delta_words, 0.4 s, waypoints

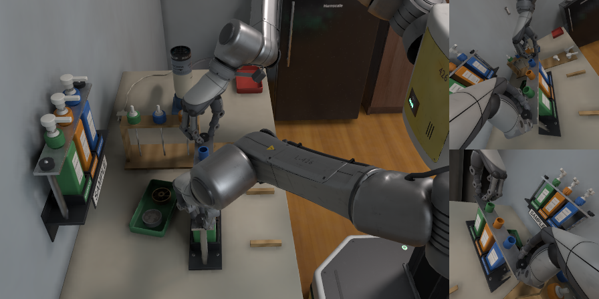R -58 680 830, 1 100 0, -85 0 -52, 18, tips 16 34 134, 26 68 136, 6 68 136, -11 46 60. L -54 681 576, 0 100 -1, 51 -1 -86, 17, tips 16 -34 134, 26 -67 135, 7 -68 135, -11 -47 60. Base. Camera 1638, -1 66 75, 100 2 0

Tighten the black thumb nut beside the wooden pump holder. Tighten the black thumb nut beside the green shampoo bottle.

R left 2 tipaway 1 cw 43 close 14t501514496i498491497m500492497r500500500 L left 2 near 2 cw 43 close 14t500486496i499507498m500508497r500501500 B500500500
